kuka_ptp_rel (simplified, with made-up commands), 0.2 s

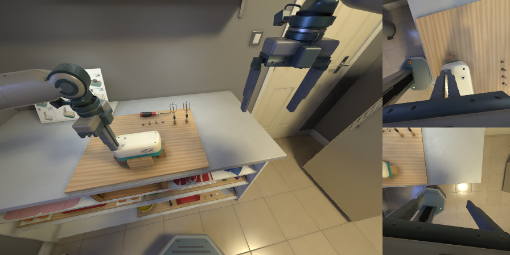R joints 126 47 -92 117 -57 100 -107, 451 -224 1194, 0 0 -100, 0 -100 0, 128. L joints 107 62 -96 131 102 -92 164, 449 302 1012, 0 0 -100, 100 10 0, 8. Torso joints 676. Base. Camera 137 1 1406, 73 0 -69, 0 -100 0

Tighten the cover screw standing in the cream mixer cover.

R: PTP_REL {A1 -0.03, A2 0.01, A3 -0.01, A4 0.05, A5 -0.03, A6 -0.04, A7 0.02}
L: PTP_REL {A1 -0.55, A2 0.09, A3 0.57, A4 -0.12, A5 0.04, A6 -0.34, A7 -22.34}
L: GRIP(0.0)
